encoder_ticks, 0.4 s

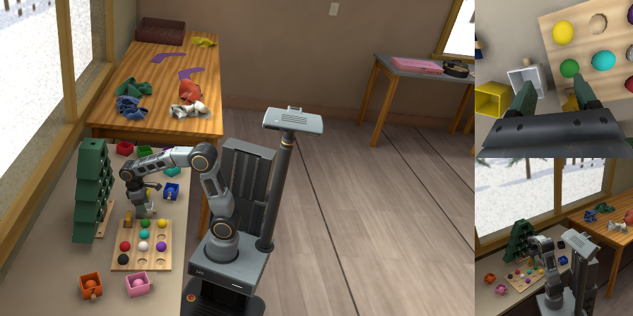R joints 83 17 104 -5 76 -14, 87 -375 97, -12 29 -95, 92 38 0, 64. Torso joints 393. Base. Camera 1379 351 1261, -83 -22 -51, -32 94 13
2997,2239,3237,1989,2914,1890,64,393,0,0,2048

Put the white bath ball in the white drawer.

2850,2121,3388,2044,2774,2017,57,393,0,0,2048
